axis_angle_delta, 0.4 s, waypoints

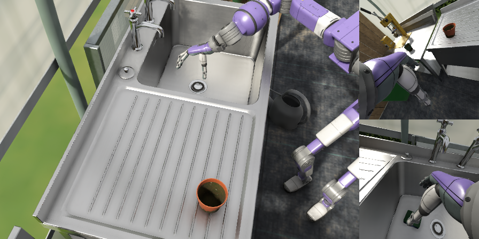R 521 -524 270, 37 18 -91, 54 -84 5, 96, tips 15 -12 123, 21 105 124, 4 106 125, -13 107 122. L 436 285 497, 0 0 -100, -100 0 0, 96, tips 15 12 123, 21 -106 124, 4 -106 125, -13 -107 122. Camera 1058 264 1283, -30 -49 -82, -86 52 1

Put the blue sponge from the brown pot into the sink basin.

done
